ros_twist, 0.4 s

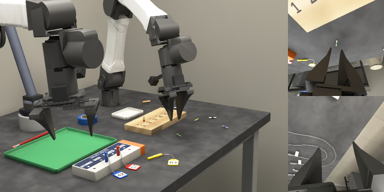R 444 -285 154, 10 -3 -99, 80 60 6, 75. L 412 165 56, 28 -14 -95, 59 80 6, 22. Camera 1117 -959 495, -56 78 -27, 81 58 -3

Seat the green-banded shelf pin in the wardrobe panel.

right_twist: {linear: {x: 0.000, y: 0.000, z: 0.000}, angular: {x: 0.00, y: 0.00, z: 0.00}}
right_gripper: {position: 0.075}
left_twist: {linear: {x: 0.008, y: 0.000, z: -0.016}, angular: {x: -0.19, y: -0.10, z: 0.20}}
left_gripper: {position: 0.022}
